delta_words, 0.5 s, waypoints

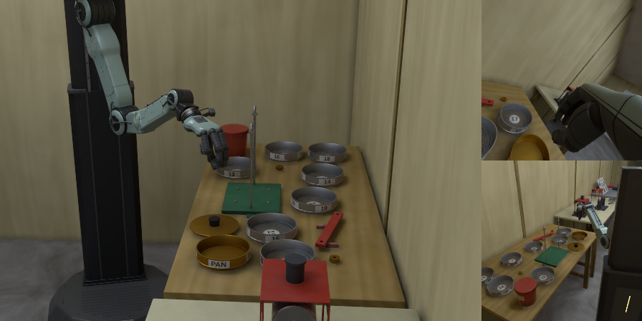R -70 714 1891, 22 90 -38, 46 -44 -77, 20, tips 19 36 149, 31 76 150, 8 76 150, -13 48 80. Base. Camera 985, 0 35 94, 100 0 0

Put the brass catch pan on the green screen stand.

R down 47 away 1 open 1t500500500i500500500m500499500r500500499 B500500500
